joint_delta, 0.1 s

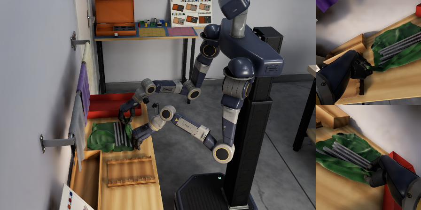R joints 23 20 -43 91 8 -64 20, 546 -100 29, 6 13 -99, 100 7 7, 3, tips 16 39 122, 21 56 124, 4 59 125, -13 62 121, -28 57 109. L joints 49 18 -77 105 -6 -71 47, 501 115 52, 15 -13 -98, -97 -20 -12, 0, tips 13 -40 125, 22 -51 126, 5 -48 125, -12 -47 121, -28 -49 109. Torso joints 593. Base. Camera 557 1322 1057, -11 -83 -54, -99 12 1

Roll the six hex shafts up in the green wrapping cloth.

R500500500500500500500497t501506498i500497499m500498499r500500500l500499500 Lt503488496i499509497m500502499r500500500l500500500
